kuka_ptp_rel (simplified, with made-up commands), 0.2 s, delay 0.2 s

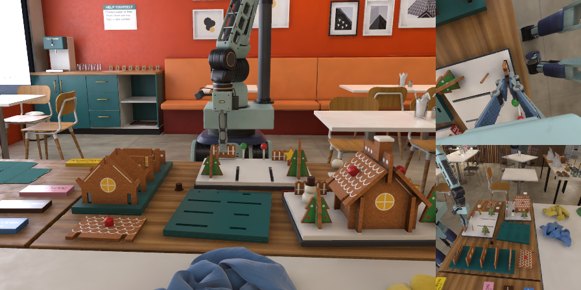R joints -46 20 -55 142 33 31 55, 324 -20 72, 0 0 -100, -100 2 0, 7. Torso joints 351. Base. Camera 1571 31 382, -97 -5 -24, -5 100 -1

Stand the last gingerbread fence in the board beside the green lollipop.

PTP_REL {A1 2.30, A2 1.15, A3 2.40, A4 0.27, A5 2.40, A6 -1.25, A7 -2.24}
GRIP(0.0)
